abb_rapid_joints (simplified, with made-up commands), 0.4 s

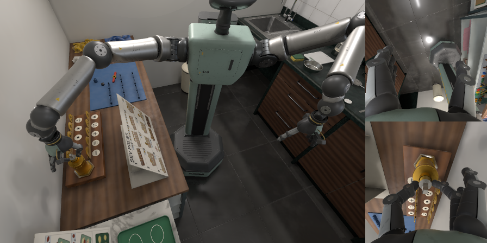R joints -61 129 24 50 -67 41 145, 539 -654 961, 0 1 -100, 53 -85 -1, 25, tips 0 -24 145, 23 79 145, 0 19 146, -23 79 145. L joints -23 131 17 122 -59 25 -127, 435 372 1015, 0 0 -100, 0 -100 0, 126, tips 0 76 145, 23 -74 147, 0 -74 147, -23 -74 147. Torso joints 715. Base. Camera 890 -183 1706, -61 2 -79, -2 100 4
T_ROB_R: MoveAbsJ [-60.7,129.2,24.2,50.2,-67.2,40.6,145.4], v10, fine, tool0;
T_ROB_R: g_MoveTo 25.0;
T_ROB_R: Set_thumb [0.0,-23.9,144.6];
T_ROB_R: Set_index [23.0,78.7,144.9];
T_ROB_R: Set_middle [0.0,18.9,145.7];
T_ROB_R: Set_ring [-23.0,78.7,144.9];
T_ROB_L: MoveAbsJ [-22.8,131.0,16.9,121.5,-59.3,25.3,-126.9], v10, fine, tool0;
T_ROB_L: g_MoveTo 126.1;
T_ROB_L: Set_thumb [0.0,75.7,144.9];
T_ROB_L: Set_index [23.0,-74.1,146.5];
T_ROB_L: Set_middle [0.0,-74.1,146.5];
T_ROB_L: Set_ring [-23.0,-74.1,146.5];
Set_torso [715.1];
Set_base [0.0,0.0,0.0];

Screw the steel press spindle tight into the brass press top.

T_ROB_R: MoveAbsJ [-48.8,128.4,17.3,56.2,-71.3,41.2,143.3], v150, fine, tool0;
T_ROB_R: g_MoveTo 48.9;
T_ROB_R: Set_thumb [0.0,-36.3,145.0];
T_ROB_R: Set_index [23.0,93.7,135.9];
T_ROB_R: Set_middle [0.0,33.1,146.2];
T_ROB_R: Set_ring [-23.0,93.7,135.9];
T_ROB_L: MoveAbsJ [-22.5,130.8,16.7,121.9,-59.4,25.1,-126.8], v10, fine, tool0;
Set_torso [716.0];
Set_base [0.2,0.1,0.0];
